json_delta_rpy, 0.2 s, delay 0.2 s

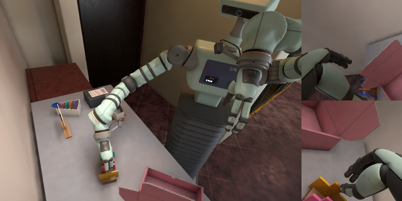R 535 -377 111, 12 9 -99, 82 55 15, 13, tips 12 26 105, 18 52 105, 3 52 105. L 485 -63 473, 0 0 -100, -100 0 0, 81, tips 13 10 103, 18 -89 104, 3 -90 105. Base. Camera 799 -204 693, -78 -14 -61, -27 95 13

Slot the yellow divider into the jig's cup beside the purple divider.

{}
